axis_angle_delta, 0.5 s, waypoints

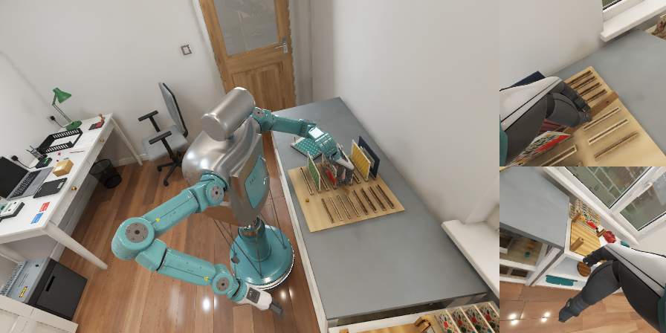R 323 -467 163, 0 0 -100, 100 0 0, 96, tips 15 -12 123, 21 106 124, 4 106 125. L 498 137 171, -6 -37 -93, -83 -49 25, 0, tips 15 -41 125, 21 -55 126, 4 -56 125. Base. Camera 549 -661 1076, -40 61 -68, 91 37 -20

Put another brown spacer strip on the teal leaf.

right position: 0.0 0.0 0.0; rotation: -0.73 0.65 -0.22 0.1
left position: -2.8 10.7 6.3; rotation: -0.91 0.30 0.27 30.4; thumb: 0.1 -0.9 -0.3; index: -0.1 0.7 -0.3; middle: 0.0 0.2 -0.2
base: 0.0 0.0 0.0
